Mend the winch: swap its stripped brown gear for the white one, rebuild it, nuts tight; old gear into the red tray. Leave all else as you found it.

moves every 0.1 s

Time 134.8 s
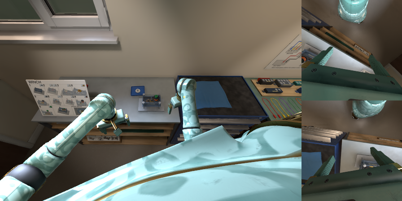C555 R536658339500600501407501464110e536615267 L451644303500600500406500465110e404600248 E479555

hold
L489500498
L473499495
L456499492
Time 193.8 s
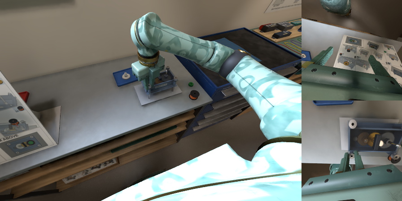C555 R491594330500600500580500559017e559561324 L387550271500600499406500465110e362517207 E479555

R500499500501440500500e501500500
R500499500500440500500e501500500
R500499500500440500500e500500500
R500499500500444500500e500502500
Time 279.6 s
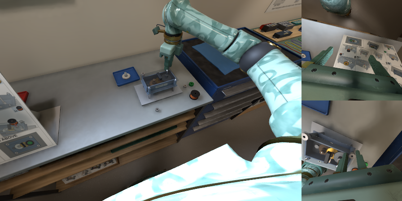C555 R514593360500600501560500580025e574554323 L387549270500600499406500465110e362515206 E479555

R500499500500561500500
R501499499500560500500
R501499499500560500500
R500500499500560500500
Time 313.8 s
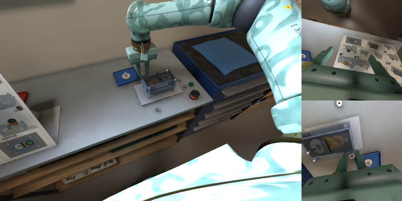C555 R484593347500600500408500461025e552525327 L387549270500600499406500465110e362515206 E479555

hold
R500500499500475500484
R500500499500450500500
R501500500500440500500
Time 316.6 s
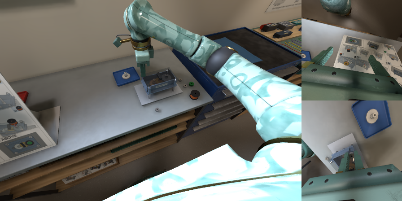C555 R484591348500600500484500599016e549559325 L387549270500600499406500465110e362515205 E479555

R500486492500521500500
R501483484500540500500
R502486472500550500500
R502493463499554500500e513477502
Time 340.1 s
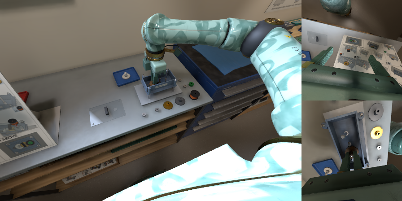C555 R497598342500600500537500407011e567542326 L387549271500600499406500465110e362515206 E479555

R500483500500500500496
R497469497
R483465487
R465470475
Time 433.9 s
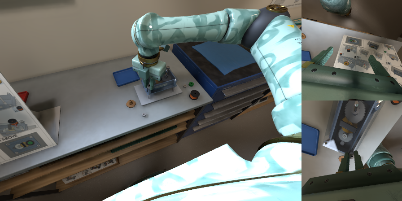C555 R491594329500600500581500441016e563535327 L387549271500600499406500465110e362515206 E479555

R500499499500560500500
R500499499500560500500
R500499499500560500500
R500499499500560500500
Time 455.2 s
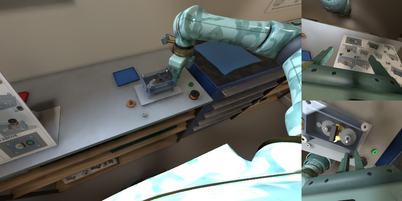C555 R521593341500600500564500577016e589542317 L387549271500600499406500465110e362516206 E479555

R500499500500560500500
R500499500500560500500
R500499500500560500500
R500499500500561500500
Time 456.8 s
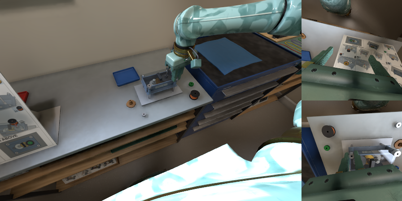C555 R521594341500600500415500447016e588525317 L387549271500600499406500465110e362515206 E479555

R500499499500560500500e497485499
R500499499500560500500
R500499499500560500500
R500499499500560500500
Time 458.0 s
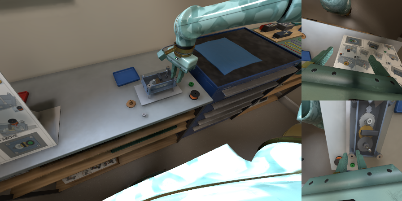C555 R521594340500600500433500574026e585517316 L387549271500600499406500465110e362516206 E479555

R500500500500442500500
R501500500500440500500
R500500499500440500500
R500499500500440500500e502509501
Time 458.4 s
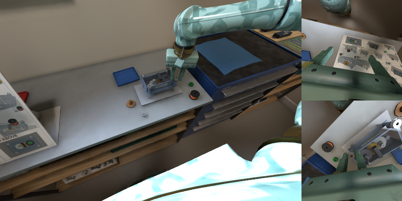C555 R521594341500600500400500507025e587523317 L387549271500600499406500465110e362516206 E479555

R500499500500440500500
R500500500501440500500
R501500499501440500500
R501500500500440499500
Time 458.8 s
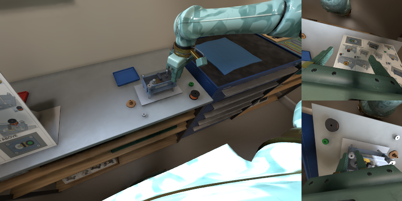C555 R521593341500600500431500427025e588527317 L387549270500600499406500465110e362515206 E479555

R500500500500440499500
R500500500500440500500
R500499499500440500500
R500499499500440500500e501507500
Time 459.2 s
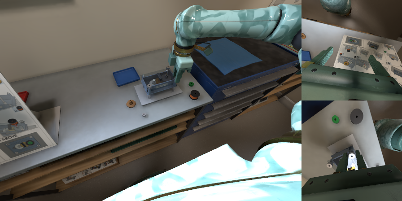C555 R521593341500600500514500401025e589532317 L387549271500600499406500465110e362515206 E479555

R500500500500440500500
R500500500500440500500
R501500499500440500500
R500499499501440500500
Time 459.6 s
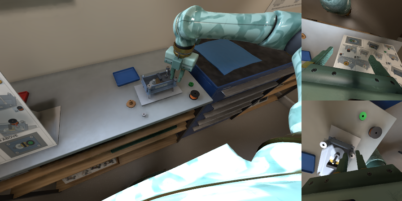C555 R521594341500600500586500448025e589537317 L387549271500600499406500465110e362516206 E479555

R500499500501440500500
R500500500500440500500
R500500500500440500500
R500500500500440500500
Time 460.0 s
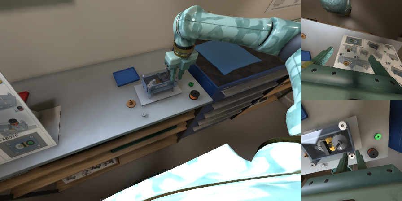C555 R521594341500600500590500544025e589541317 L387549271500600499406500465110e362516206 E479555

R500500499500440500500
R500500499500440500500e500507500
R500499499500440500500
R500499500500444500500
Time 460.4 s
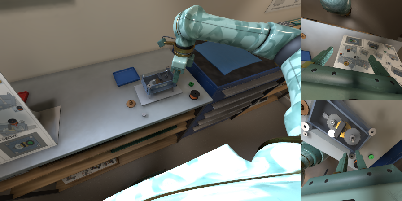C555 R521593341500600500522500598025e589545317 L387549270500600499406500465110e362515206 E479555

R500500500500464500500
hold
hold
hold
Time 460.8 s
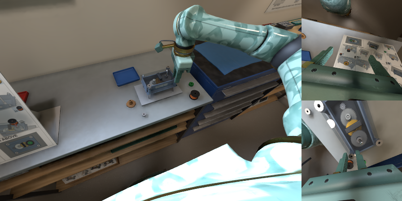C555 R521593341500600500490500600025e589547317 L387549271500600499406500465110e362515206 E479555

R501499499500525500484
R501499499500549500500
R500499500500560500500
R500499499500561500500
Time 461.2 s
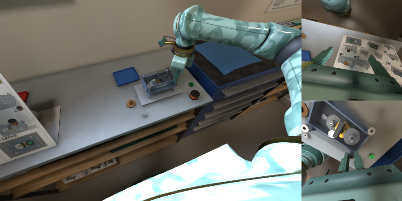C555 R521594341500600500535500594016e589544317 L387549270500600499406500465110e362515206 E479555

R500499499500560500500
R500499499500560500500
R500499499500560500500
R500499499500560500500
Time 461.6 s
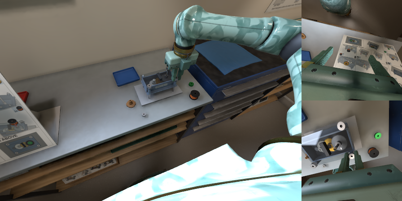C555 R521594341500600500598500520016e589540317 L387549270500600499406500465110e362515206 E479555

R500499499500560500500
R500499499500560500500
R500499499500560500500e499488500
R500499499500560500500
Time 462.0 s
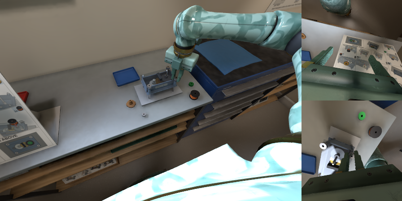C555 R521594341500600500577500436016e589535317 L387549270500600499406500465110e362515206 E479555

R500499499500560500500
R500499499500560500500
R500499499500561500500
R500499499500560500500
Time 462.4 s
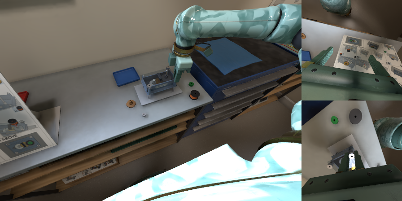C555 R521594341500600500510500401016e589531317 L387549271500600499406500465110e362515206 E479555

R500499499500560500500e499487499
R500499499500560500500
R500499499500560500500
R500499500500560500500
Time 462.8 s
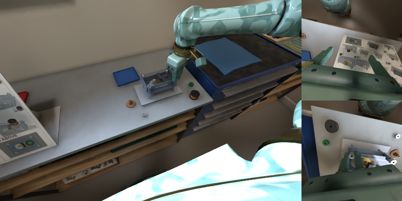C555 R521594340500600500422500438016e588526317 L387549270500600499406500465110e362515206 E479555

R500499500500560500500
R500499500501560500500
R500499500501560500500e496486499
R500499500500560500500
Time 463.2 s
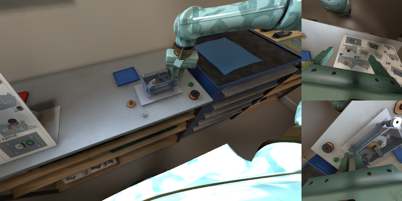C555 R521594341500600500402500522016e587521317 L387549271500600499406500465110e362516206 E479555

R500499500500561500500
R500499500500556500500
R500499500500535500500
R501499500500513500500
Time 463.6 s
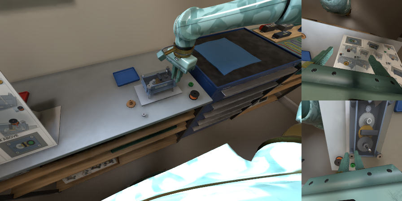C555 R521595341500600500441500581016e585517316 L387550271500600499406500465110e362516206 E479555

hold
hold
R500499500500475500510
R500499500500450500509
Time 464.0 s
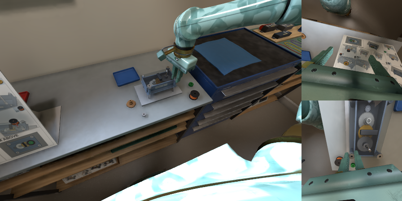C555 R521594341500600500434500575025e585518316 L387550271500600499406500465110e362516206 E479555

R500499499500440500500
R500500499500440500500e504510501
R500500499500440500500
R501500500500440500500
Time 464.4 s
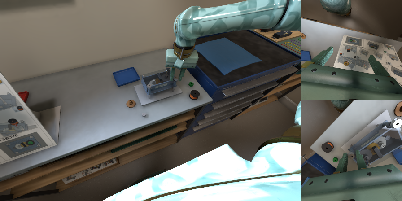C555 R521594340500600500400500496025e587522317 L387549271500600499406500465110e362516206 E479555

R501499500500440500500
R500500499500440500500
R500500499501440500500
R500500500501440500500
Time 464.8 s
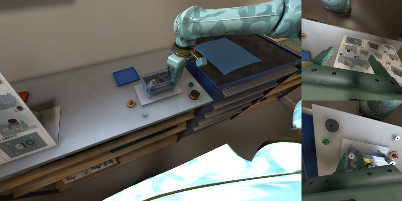C555 R521594341500600500440500420025e588528317 L387549271500600499406500465110e362516206 E479555

R500499500500440499500
R500500500500440499500
R500500500500440500500e502508500
R500500499500440500500
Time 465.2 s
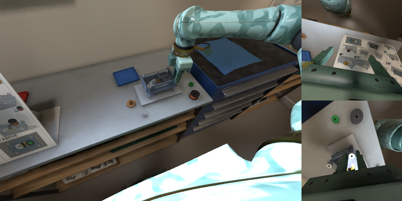C555 R521594341500600500525500403025e589532317 L387549271500600499406500465110e362516206 E479555

R500499499500440500500
R500500499500440500500
R501500500500440500500
R501500500500440500500
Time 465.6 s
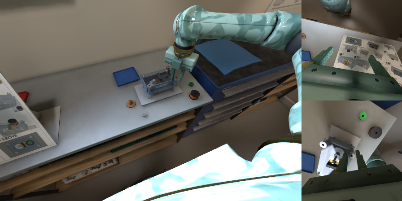C555 R521594341500600500586500448025e589537317 L387549270500600499406500465110e362515206 E479555

R500500500500440500500
R500500499500440500500
R500499499501440500500e499507500
R500499500501444500500
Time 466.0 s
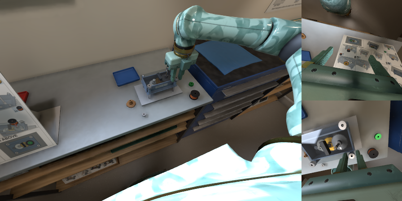C555 R521594341500600500589499545025e589541317 L387549271500600499406500465110e362515206 E479555

R500499500500465500500
R501500500500487500500
R500500500
hold
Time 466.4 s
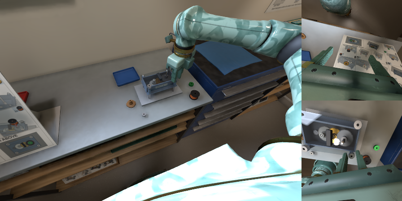C555 R521594341500600501571499571025e589542317 L387549271500600499406500465110e362516206 E479555

R500499499500505500484
R500499499500525500500
R500499499500547500500
R500499499500558501500
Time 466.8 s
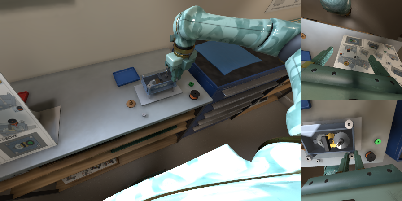C555 R521594341500600501591499541017e589541317 L387549271500600499406500465110e362516206 E479555

R500499499500560501500
R500499499499560500500
R500499499499560500500
R500499499500560500500
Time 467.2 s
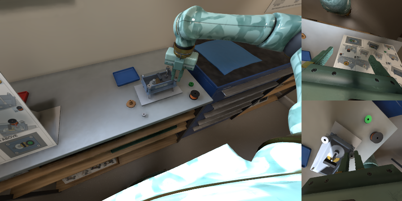C555 R521594341500600500594500465017e589537317 L387549271500600499406500465110e362516206 E479555

R500499499500560500500e499487500
R500499499500560500500
R500499499500560500500
R500499499500560500500
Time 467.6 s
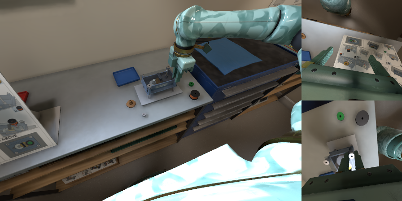C555 R521594341500600500521500402017e589532317 L387549270500600499406500465110e362515206 E479555

R500499499500560500500
R500499499500560500500
R500499499500561500500
R500499499500561500500e498487499
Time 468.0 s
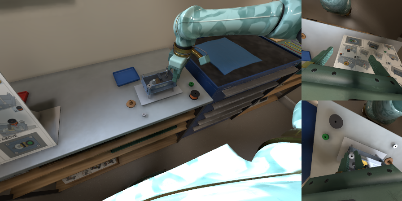C555 R521594341500600500446500416017e588528317 L387549270500600499406500465110e362515206 E479555

R500499499500557500500
R500499499500543500500
R500499499500529500500
R500499500500523501500
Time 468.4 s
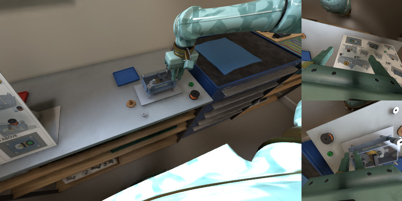C555 R521594340500600500404500472016e587524317 L387549271500600499406500465110e362515206 E479555

R500499500500491500500
hold
hold
hold
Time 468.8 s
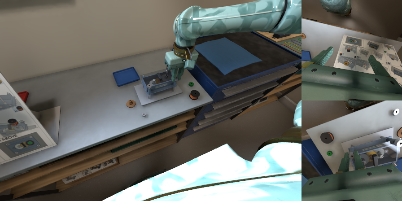C555 R521594341500600500405500469016e587524317 L387549271500600499406500465110e362515206 E479555

hold
R500500499501524500500
R500500499501549500500
R500500499500559501500
